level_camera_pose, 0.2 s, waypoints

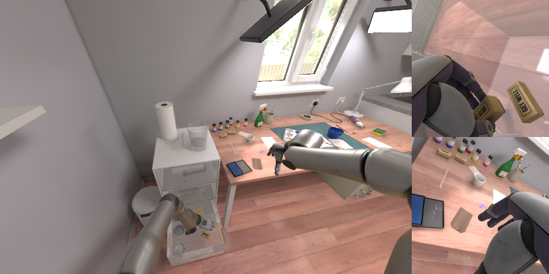R 338 503 478, 0 100 0, 17 0 99, 106, tips 16 -12 136, 28 115 137, 6 116 138, -18 116 134. L 8 1151 443, 7 94 34, -96 -3 27, 25, tips 17 -30 137, 24 -72 138, 6 -72 138, -13 -66 134. Camera 1460, 0 59 81, 100 0 0
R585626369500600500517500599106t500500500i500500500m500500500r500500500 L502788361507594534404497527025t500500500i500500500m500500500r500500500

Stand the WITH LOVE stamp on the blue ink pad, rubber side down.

L498775358514593533403505525011t501485496i499510497m500506498r500501500
